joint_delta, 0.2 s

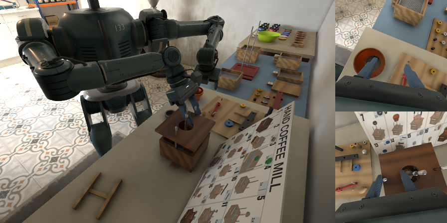R joints 88 -11 -90 84 -119 79 68, 435 202 141, 44 24 -87, 49 -87 1, 49. L joints 115 92 -128 136 78 -112 -6, 215 423 96, -32 39 -86, 78 63 -1, 74. Torso joints 355. Base. Camera 804 -62 512, -72 32 -62, 42 91 -2

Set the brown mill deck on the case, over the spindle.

R496500495503494498504491 B500500500
